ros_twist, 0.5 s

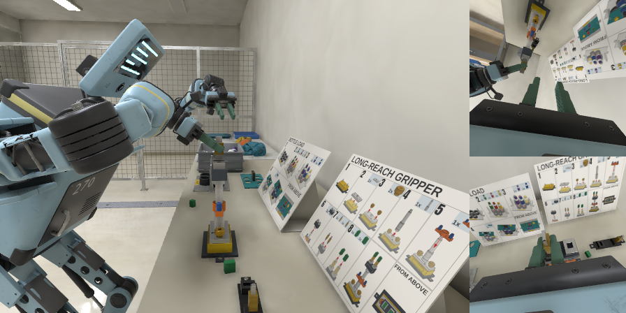R 532 -56 285, 80 11 -58, 15 -99 1, 11. L 532 165 368, 36 -74 -57, 90 44 0, 31. Base. Camera 632 -780 407, -8 98 -20, 100 8 1

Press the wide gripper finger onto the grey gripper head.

right_twist: {linear: {x: 0.000, y: 0.000, z: -0.007}, angular: {x: 0.00, y: 0.00, z: 0.00}}
right_gripper: {position: 0.000}
left_twist: {linear: {x: 0.000, y: 0.000, z: 0.000}, angular: {x: 0.00, y: 0.00, z: 0.00}}
left_gripper: {position: 0.031}
cmd_vel: {linear: {x: 0.000, y: 0.000}, angular: {z: 0.000}}
